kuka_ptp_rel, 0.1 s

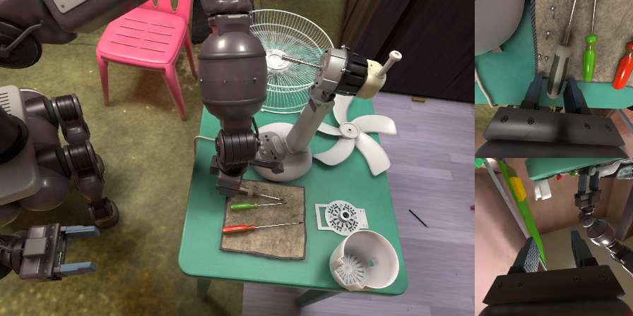R joints 90 28 -81 107 -39 -29 -84, 558 233 828, 32 95 -1, -95 32 0, 56. L joints 38 119 -49 113 104 -39 68, 512 556 767, 0 0 -100, 80 -60 0, 39. Torso joints 90. Camera 788 368 1447, -42 30 -86, 43 90 10

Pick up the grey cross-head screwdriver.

L: PTP_REL {A1 -0.30, A2 -0.83, A3 0.15, A4 -0.24, A5 -1.07, A6 0.02, A7 0.70}
